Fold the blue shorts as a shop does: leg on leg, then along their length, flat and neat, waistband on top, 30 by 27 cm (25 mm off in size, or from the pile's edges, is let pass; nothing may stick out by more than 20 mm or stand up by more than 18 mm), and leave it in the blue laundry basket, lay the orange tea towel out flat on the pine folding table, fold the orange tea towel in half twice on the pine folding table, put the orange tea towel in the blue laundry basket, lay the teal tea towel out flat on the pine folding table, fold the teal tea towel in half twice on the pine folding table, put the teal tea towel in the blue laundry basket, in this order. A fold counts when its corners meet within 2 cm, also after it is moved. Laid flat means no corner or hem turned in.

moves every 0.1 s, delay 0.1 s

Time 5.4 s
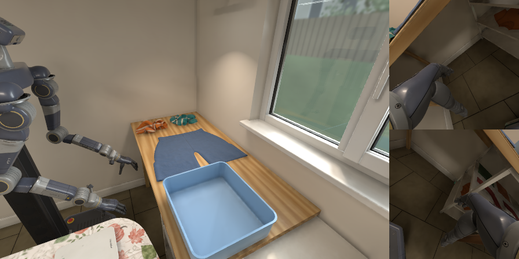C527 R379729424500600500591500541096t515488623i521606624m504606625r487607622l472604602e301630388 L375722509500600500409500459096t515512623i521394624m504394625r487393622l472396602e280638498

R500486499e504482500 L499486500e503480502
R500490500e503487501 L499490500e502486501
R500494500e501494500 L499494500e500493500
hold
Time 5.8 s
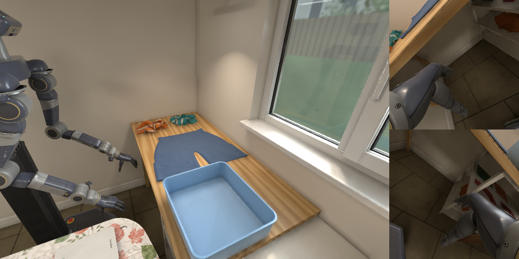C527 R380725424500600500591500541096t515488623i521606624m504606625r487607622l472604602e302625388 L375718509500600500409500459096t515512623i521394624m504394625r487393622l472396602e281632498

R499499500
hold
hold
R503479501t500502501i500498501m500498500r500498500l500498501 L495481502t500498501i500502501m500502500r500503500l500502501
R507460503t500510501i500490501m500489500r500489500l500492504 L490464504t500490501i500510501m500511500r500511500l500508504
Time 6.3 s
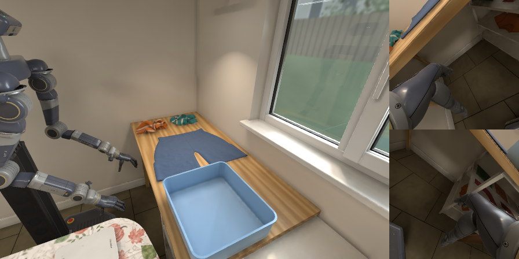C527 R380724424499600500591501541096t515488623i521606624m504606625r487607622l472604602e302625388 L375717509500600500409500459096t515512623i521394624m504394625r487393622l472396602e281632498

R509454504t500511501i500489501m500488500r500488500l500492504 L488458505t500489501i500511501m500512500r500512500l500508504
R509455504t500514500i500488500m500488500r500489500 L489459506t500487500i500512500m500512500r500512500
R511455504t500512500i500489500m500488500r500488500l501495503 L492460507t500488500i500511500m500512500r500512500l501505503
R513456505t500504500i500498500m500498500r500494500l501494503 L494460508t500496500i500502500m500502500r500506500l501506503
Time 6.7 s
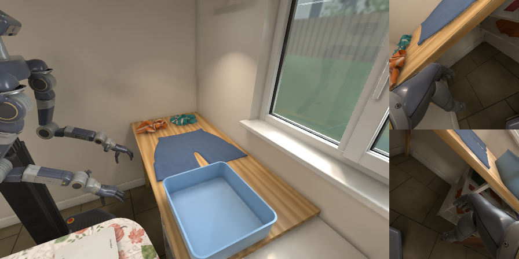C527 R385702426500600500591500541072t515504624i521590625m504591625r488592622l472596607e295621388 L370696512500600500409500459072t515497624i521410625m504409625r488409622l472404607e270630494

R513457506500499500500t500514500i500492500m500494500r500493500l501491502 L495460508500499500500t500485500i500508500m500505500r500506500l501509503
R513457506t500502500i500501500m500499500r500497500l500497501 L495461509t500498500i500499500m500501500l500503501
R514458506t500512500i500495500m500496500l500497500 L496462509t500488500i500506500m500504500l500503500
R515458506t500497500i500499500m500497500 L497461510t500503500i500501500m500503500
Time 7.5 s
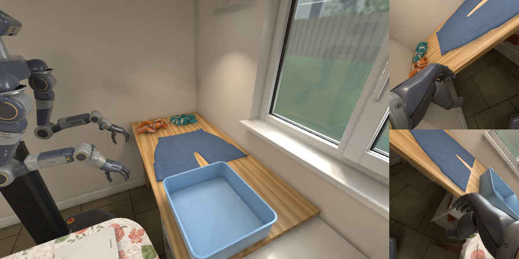C527 R398664431500600500591500541060t515509624i521585626m504584625r488585622l473587609e304626392 L368662521500600500409500458058t515489625i521416625m504416625r488415622l473413609e270630493

R517460508 L502463513
R519460508 L504463515
R520461509 L507463516
R521461509 L508463516
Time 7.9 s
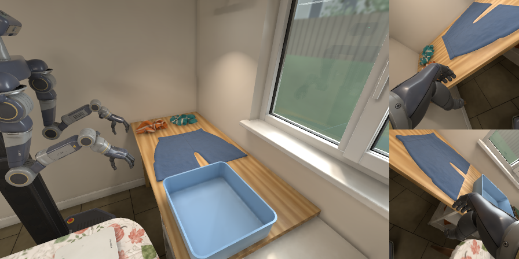C527 R406649435500600500591500541061t515509624i521585626m504584625r488585622l473587609e315630397 L369648527500600500409500458060t515490625i521415625m504416625r488415622l473413609e278631495

R522462510 L510464517
R522462510 L511464518
R523463510 L512464519
R524463510 L514464519
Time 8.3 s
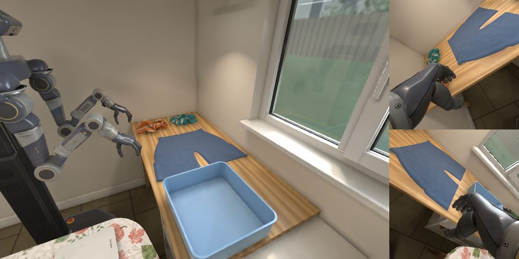C527 R416632439500600500591500541061t515509624i521585626m504584625r488585622l473587609e336632406 L374632535500600500409500458060t515490625i521415625m504416625r488415622l473413609e294632502

R525463511 L515465520
R523466510 L514467520
R514479506 L508479512
hold
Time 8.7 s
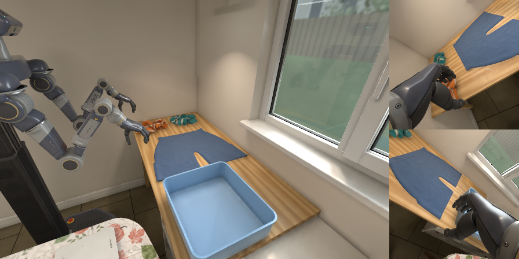C527 R427617443499600500591501541061t515509624i521585626m504584625r488585622l473587609e359625416 L382617544500600500409500459060t515490625i521415625m504416625r488415622l473413609e315626513

R498498499 L498499499
hold
hold
hold
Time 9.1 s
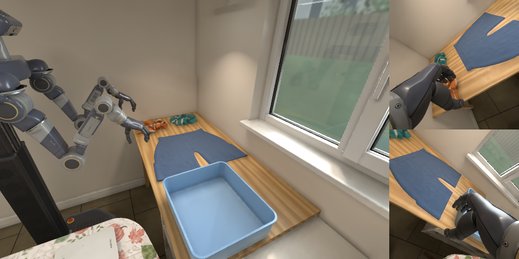C527 R427617443500600500591500541061t515509624i521585626m504584625r488585622l473587609e359625416 L381617543500600500409500458060t515490625i521415625m504416625r488415622l473413609e315626513

B502500500
B506500500
B511500500
B518500500
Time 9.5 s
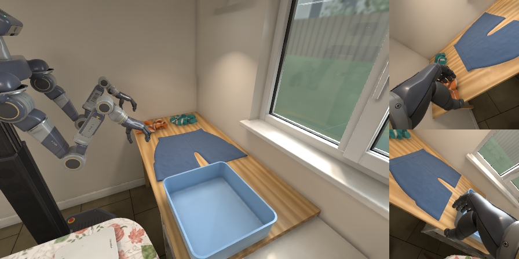C527 R429617444500600500591500541061t515509624i521585626m504584625r488585622l473587609e362625417 L383617544500600500409500458060t515490625i521415625m504416625r488415622l473413609e317626514

B524500500
B530500501
B534500501
B539500500
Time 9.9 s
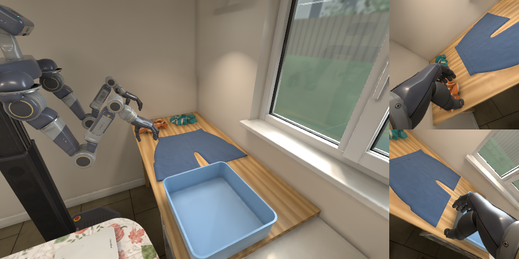C527 R441617450500600500591500542061t515509624i521585626m504584625r488585622l473587609e373625422 L395617550500600500409500458060t515490625i521415625m504416625r488415622l473413609e329626519

B543500500
B548500501
B551500501
B553500501
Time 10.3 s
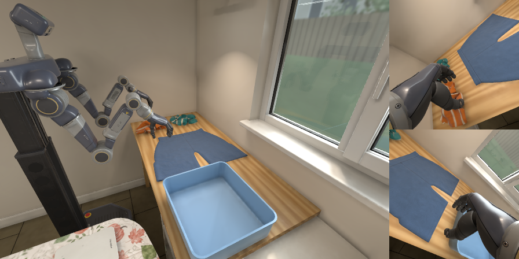C527 R460617458500600500591500542061t515509624i521585626m504584625r488585622l473587609e392625430 L414617558500600500409500458060t515490625i521415625m504416625r488415622l473413609e347626528

B555501501
B557501501
B558500500
B558500500
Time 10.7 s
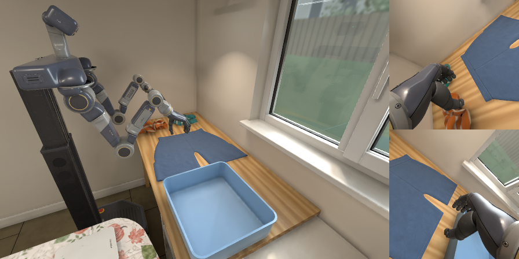C527 R483617469500600500591500542061t515509624i521585626m504584625r488585622l473587609e415625441 L436617569500600500409500458060t515490625i521415625m504416625r488415622l473413609e370626538

B558500501
B557500501
B555500501
B552501501
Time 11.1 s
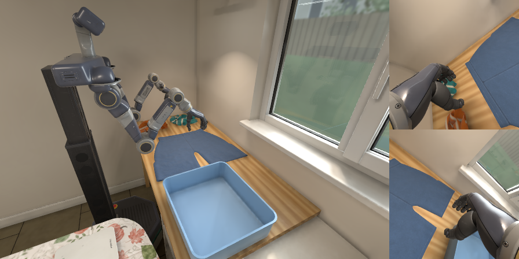C527 R506617480500600500591500542061t515509624i521585626m504584625r488585622l473587609e438625452 L460617580500600500409500458060t515490625i521415625m504416625r488415622l473413609e393626549

B549501500
B546500500
B542500501
B537500501
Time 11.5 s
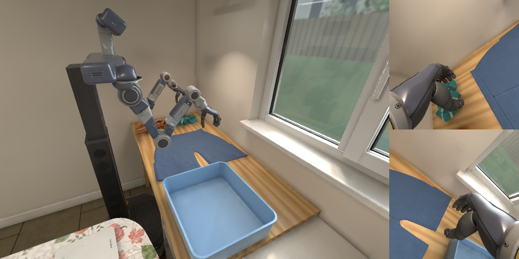C527 R525617489500600500591500542061t515509624i521585626m504584625r488585622l473587609e457625461 L478617589500600500409500458060t515490625i521415625m504416625r488415622l473413609e411626557

B532500500
B527500500
B522500500
B516500500
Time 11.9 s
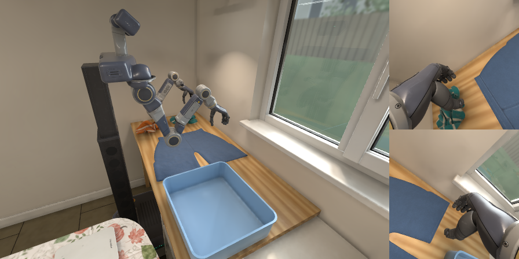C527 R536617494500600500591500542061t515509624i521585626m504584625r488585622l473587609e468626466 L489617594500600500409500458060t515490625i521415625m504416625r488415622l473413609e423626563

B509500500
B504500500
hold
hold
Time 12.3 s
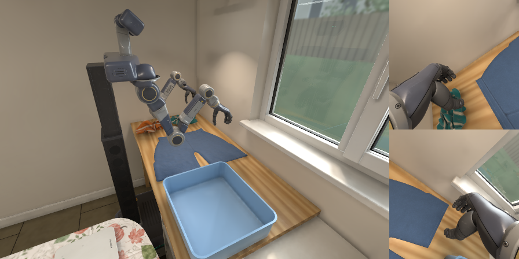C527 R538617495500600500591500542061t515509624i521585626m504584625r488585622l473587609e471626467 L491617595500600500409500458060t515490625i521415625m504416625r488415622l473413609e425626564

hold
hold
R503511500t500504500i500496500m500496500r500496500l500495500 L503511499t500496500i500504500m500504500r500504500l500505500
R505523500i500491500m500495500r500495500l500494500 L505522497i500505500m500505500r500505500
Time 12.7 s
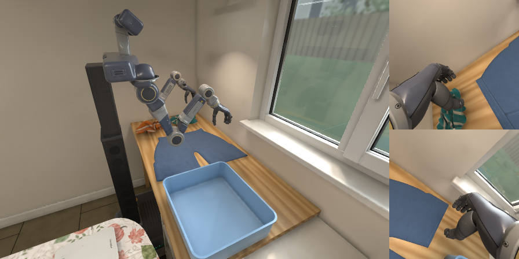C527 R539619495500600500591500542059t515510624i521584626m504584625r488584622l473586609e470626466 L492619595500600500409500458059t515490625i521416625m504416625r488416622l473414609e424626563

R507530500t500504500i500496500m500495500r500495500l500494500 L506529496t500495500i500505500m500505500r500505500l500505500
R510533500t500504500i500495500m500495500r500495500l500495500 L507532496t500496500i500505500m500505500r500505500l500505500
R514536501t500504500i500497500m500496500r500495500 L509535496t500496500i500505500m500505500r500505500
R517538501t500504500m500497500 L510537496t500496500
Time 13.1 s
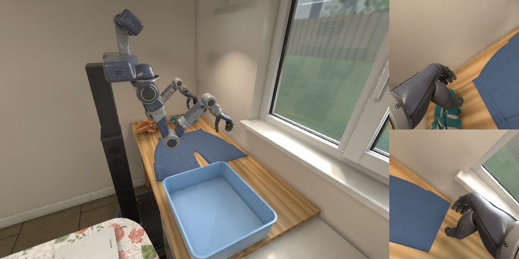C527 R544633496500600500591500542047t515515624i521577626m504577625r488578622l473578609e463629463 L496633593500600500409500458047t515484625i521423625m504423625r488423622l473422609e416630559

R519539502t500502500 L511538496t500495500i500503500
R521539502t500507499i500496499m500497499 L511538496t500498500i500501500
R523538502t500502500i500499500m500499500 L511537496500501500500
R525536502i500501500 L512535496
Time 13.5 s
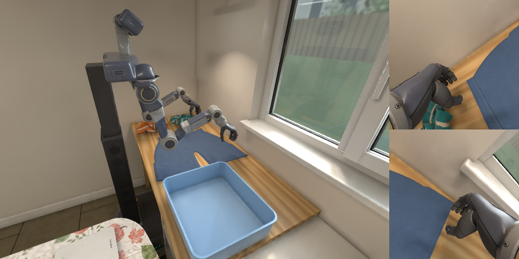C527 R553651497499600500591501542039t515520624i521573625m504574625r488576622l473578609e463629463 L501650592499600500409499458041t515481625i521425625m504425625r488424622l473422609e411631556

R527534502500501499500t500498500m500501500 L512533497
R528532503i500501500 L511531498
R528528506 L510528498
R529525508 L510525498
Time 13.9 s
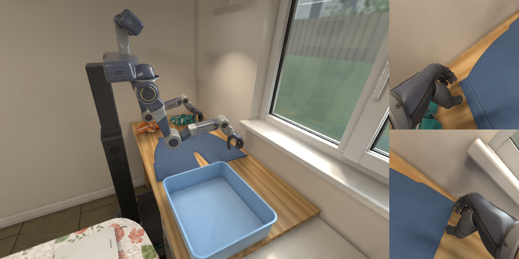C527 R566666498499600500591501542042t515518624i521575625m504575625r488576622l473578609e469626465 L506665591499600500409499458041t515481625i521425625m504425625r488424622l473422609e411631555

R529521509 L509521498
R528518510 L508518498
R526515509 L507515499
R521511508 L506511500
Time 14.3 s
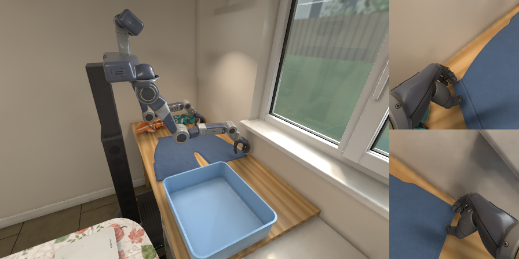C527 R578676502499600500591501542042t515518624i521575625m504575625r488576622l473578609e481620468 L511673590499600500409499458041t515481625i521425625m504425625r488424622l473422609e413631556

R512504505 L503505500
L500501499
hold
hold
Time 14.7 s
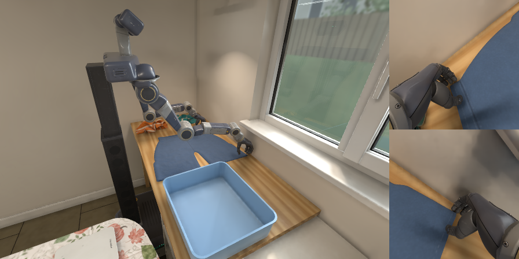C527 R582677503500600500591500542042t515518624i521575625m504575625r488576622l473578609e484618469 L512675590500600500409500458041t515481625i521425625m504425625r488424622l473422609e413630556

hold
R499500500
R499501500 L499502500
R499502500 L499505500
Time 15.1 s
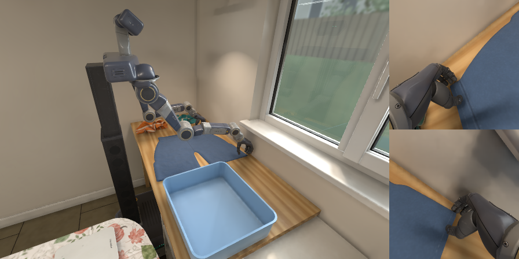C527 R582677503500600500591500542042t515518624i521575625m504575625r488576622l473578609e484618469 L512675590500600500409500458041t515481625i521425625m504425625r488424622l473422609e413630556

R499503500 L499507500
R499504499 L499508500
R499504499 L499507500
R499503500 L499504500
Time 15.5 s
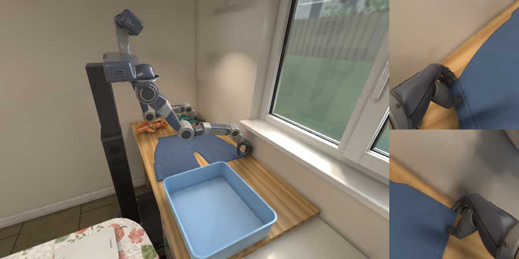C527 R581679503500600500591500542042t515518624i521575625m504575625r488576622l473578609e484617469 L512679590500600500409499458041t515481625i521425625m504425625r488424622l473422609e413631556

R499502500 L499502500
R499501500 L499502499
R499501500 L499503499
R499502500 L499503500
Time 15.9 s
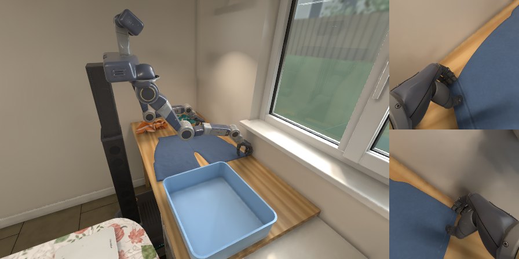C527 R582680503500600500591500542042t515518624i521575625m504575625r488576622l473578609e485617469 L512680590500600500409500458041t515481625i521425625m504425625r488424622l473422609e413631556

R499502499 L499502500
R499502499 L499502500
R499502500 L499503499
R498502500 L499503500m500499500
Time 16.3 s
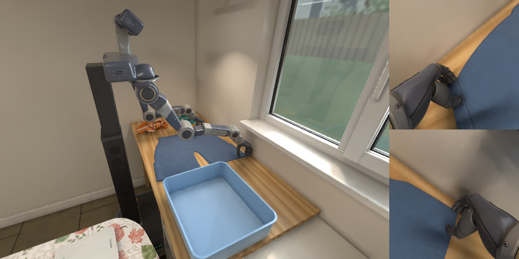C527 R582681503500600500591500542043t515518624i521575625m504575625r488576622l473578609e485617469 L512681590500600500409500458042t515481625i521425625m504425625r488424622l473422609e413631556

R498503499 L499504500
hold
R499504500t499500501m500500501 Lt499500500
Li500499500
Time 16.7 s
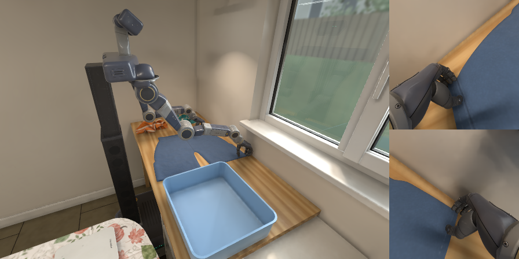C527 R582681503500600500591500542043t515518624i521575625m504575625r488576622l473578609e486617469 L512681590500600500409500458042t515482625i521425625m504425625r488424622l473422609e413630556

L499505499
Rm500501500
L498504500m499499500
Rm499502500
Rt499501500
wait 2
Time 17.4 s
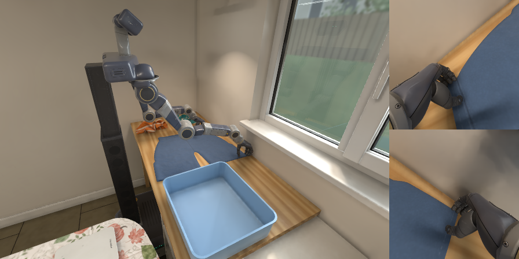C527 R582681503500600500591500541043t515518625i521575625m503576625r488576622l473578609e486616469 L512681590500600500409500458042t515482624i521425625m503425625r488424622l473422609e414630556

R497504499t500506499i500495500m501495500r500495500l500494500 L498504499t500495500i500504500m500504501r500505500l500505500
R496504498 L496505499
R495504498i500495500r500495500l500495500 L495505498i500505500m501505500r500505500l500505500
R495504498t500505500i500495500m500495500r500495500l500495500 L495504498t500494500i500505500m500505500r500505500l500505500
R495504498i500495500m500495500r500495500l500495500 L495504498t500495500i500505500m500505500r500505500l500505500
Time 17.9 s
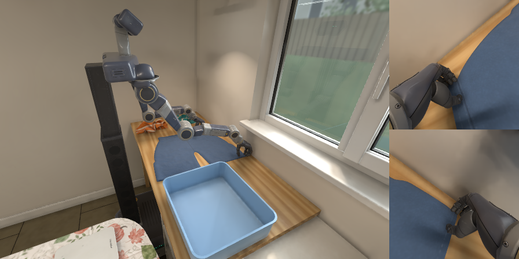C527 R581681503500600500591500542033t515522624i521570625m504570625r488570622l473571609e484617469 L511681589500600500409500458034t515478625i521430625m504430625r488430622l473428609e413631556

R495504498t500504500i500495500m500495500r500495500l500495500 L495505498t500495500i500505500m500505500r500505500l500505500
R495504498t500504500i500494500m500495500r500495500l500495500 L495505498t500495500i500505500m500505500r500505500l500505500
R495504498t499504500i500494500m500495500r500495500l500496500 L495505498t500495500i500505500m500505500r500505500l500505500
R495505498t499504500i500494500m500495500r500495500l500496500 L495504498t500494500i500506500m500505500r500505500l500505500
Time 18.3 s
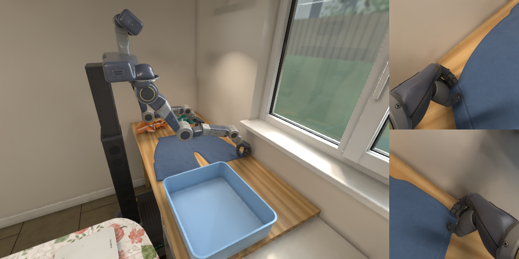C527 R580681502500600500591500542024t516526624i521564626m504565625r488564622l473565609e483618469 L510681589500600500409500458025t515474625i521434626m504434625r488436622l472434609e412631555

R494505498t499504500i500494500m500495500r500494500l500496500 L494505498t500494500i500506500m500505500r500506500l500505500
R494505498t499504500i500494500m500495500r500495500l500496500 L494505498t500494500i500507500m500505500r500506500l500505500
R494505498t499504500i500493499m500495500r500494500l500496500 Lt500494500i500507500m500505500r500506500l500505500
R495504498t500504500i500493499m500495500r500494500l500496500 L495504499t500494500i500508499m500506500r500506500l500505500
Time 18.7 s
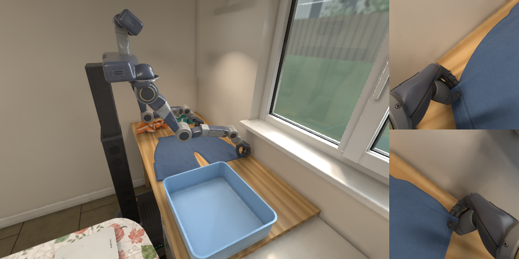C527 R579681502501600500591499542011t515531624i521556626m504558625r488557622l472560609e482620468 L509681588500600500409500458013t515468625i521440626m504441626r488443622l472441609e410631555

Rt500504500i500494499m500495500r500494500l500495500 Lt500493499i500509499m500506500r500506500l500505500
R497505499i500494500m500495500r500494500l500495500 Lt500493499i500508499m500506500r500506499l500505500
Rt499505500i500494499m500494500r500494500l500495500 Lt500497499i500508498m500506499r500506499l500505500
Rt499504500i500493499m500494500l500495500 Li500503499m500506499l501505500
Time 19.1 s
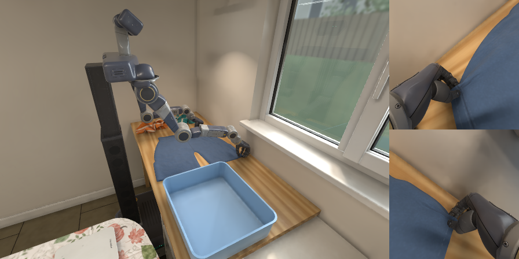C527 R578681502501600500591499542006t516533625i521553626m504553626r488549622l472554609e481620468 L508681588500600500409500458005t515466625i521446626m504446626r487450622l472447609e410631554

R497505499t499501499m500494499l500495500 Lm500507499r500503500
Rt500510498i499494498m500497498 Lt501491498i499505498m500502499
R497504498t501522493i498489496m500495497 Lt502480494i499511496m501504497l500501500
Rt503533487i498484493m501493495 L497504500t503469488i498517493m501507496
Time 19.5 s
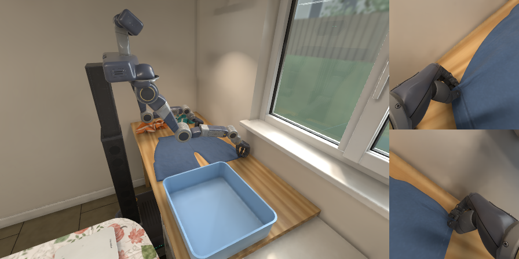C527 R578681502500600500591500542002t516533625i521550625m504550625r488547622l472549609e481620468 L508681588500600500409500458004t515466625i521447626m504448626r487453622l473451609e410631554

R497504499t503534485i498483492m501492496 Lt504467485i498519492m501509495
Ri499482492
hold
hold
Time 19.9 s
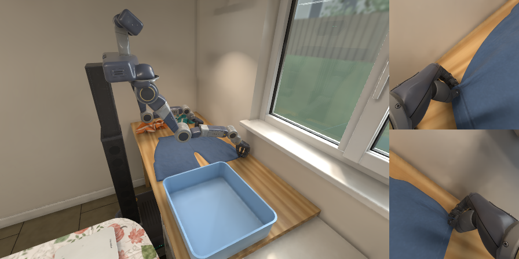C527 R578681502500600500591500541000t516535625i520550625m505550625r488547622l472549609e481620468 L508681588500600500409500458002t516464625i522447626m504448626r487453622l472451609e410631554

Rm500491496
Lt503468485
R496500498 L497502499500500500500
R494492497500500500500 L496498498
R491484496501500499500 L495495498500500499500
R489477496 L494491498501500499500m501510495
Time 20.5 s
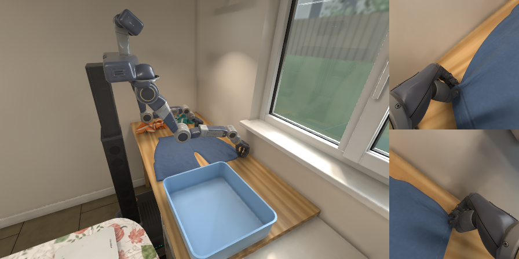C527 R577679501501600500591499541000t516535625i520550625m504548625r488547622l472549609e478622467 L508680588500600500409500458001t516464625i522447626m504448626r487453622l472451609e408632554

R488473495501500499500 L494488498501500498500
R488471495501500498500 L494488497501500498500
R487470495 L494488498
R486468494501500499500 L494487498501500498500
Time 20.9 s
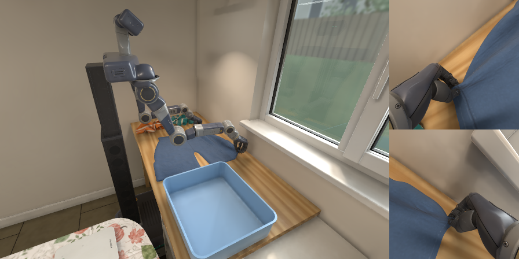C527 R573669499503600501591497541000t516535625i520550625m504548625r488547622l472549609e473624466 L506676587503600501409503458001t516463625i522447626m504448626r487453622l472451609e406632553

R485467494501500498500 L494487497501500498500
R483466493501500498500 L493487497501500498500
R482465493501499498500 L493486497501500497500
R481465492501500498500 L493487497501500497500
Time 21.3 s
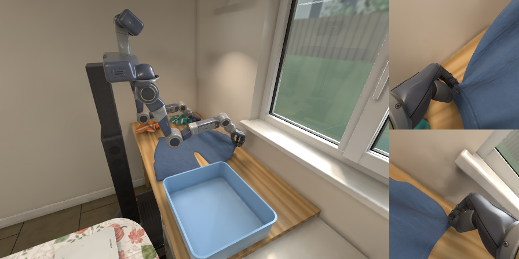C527 R565653497506600503591493541000t516535625i520550625m504548625r488547622l472549609e467627464 L503670586506600503409507458001t516463625i522447626m504448626r487453622l472451609e401632551

R480467491501500498500 L493488496501500498500t503469486
R479470491501500498500 L492488496501500498500
R477473491501500497500 L492488496502500497500
R476475490501500497500 L492489496502500497500
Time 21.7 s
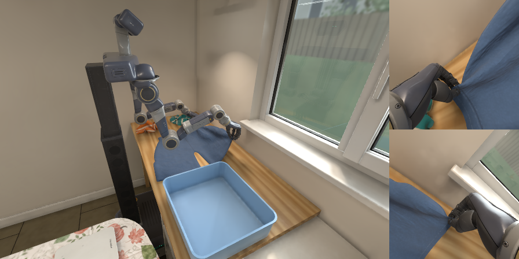C527 R556639493510599505590489541000t516535625i520550625m504548625r488547622l472549609e462629462 L500665584510599504410511458001t516463625i522447626m504448626r487453622l472451609e397632549

R475478490502500497500 L492490496501500497500
R474480490502500497500 L492491496501500497500
R474482490501500497500 L492491496502500497500
R476485490501500498500 L492492496502500497500
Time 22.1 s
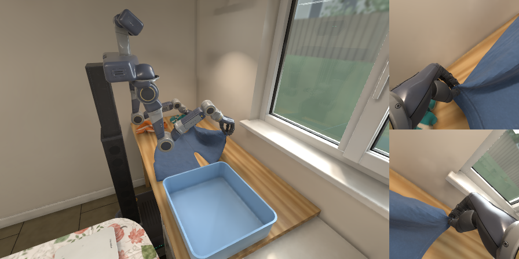C527 R547630490515599507590484541000t516536625i520550625m504548625r488547622l472549609e457631460 L498661583514599506410515459001t516463625i522447626m504448626r487453622l472451609e394632548

R478488491501500498500 L493493497501500497500
R480489492501500498500 L494495497501500498500
R485492494 L495496498
R493497497 L497498499500500499500t503469486
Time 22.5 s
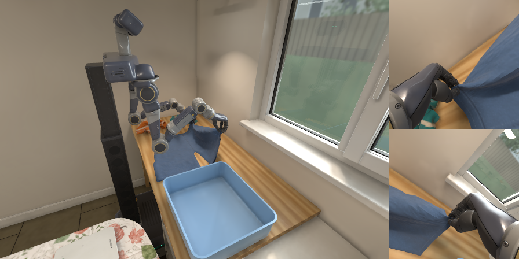C527 R536624486519598508589479540000t516536625i520550626m504548625r488547622l472549609e449632457 L495658581518598509411520459001t516463625i522447626m504448626r487453622l472451609e389631546

hold
hold
hold
hold
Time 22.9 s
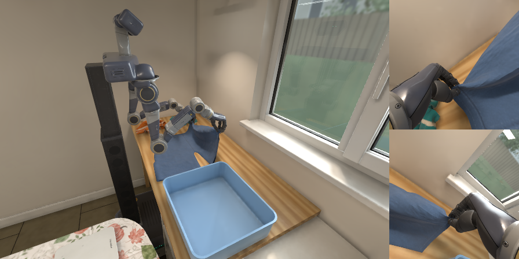C527 R536624485518598508589480541000t516536625i520550626m504548625r488547622l472549609e449632457 L494658581519598508411521459001t516463625i522447626m504447626r487453622l472451609e388631546

hold
R498498499 L498499499
hold
hold
hold
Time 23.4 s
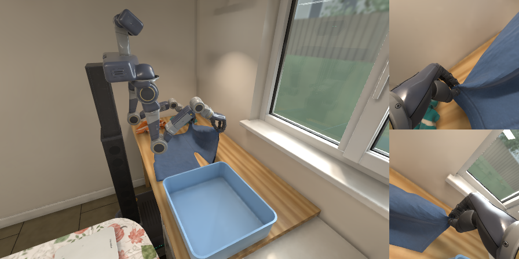C527 R535624485518598508589480541000t516536625i520550626m504548625r488547622l472549609e449632457 L494657581519598508411521459001t516463625i522447626m504447626r487453622l472451609e388631546

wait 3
B498500500
B490500500
B476500500
B461500500
R493496497501500499500 B450500500
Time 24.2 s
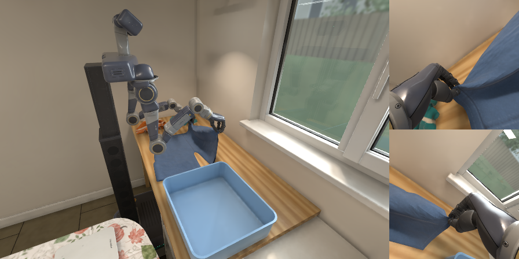C527 R531624483518598508589481541000t516536625i520550626m504548625r488547622l472549609e440632453 L489658579518598508411520459001t516463625i522447626m504447626r487453622l472451609e379631542

B444500500
B443500500
B446500500
B454500500
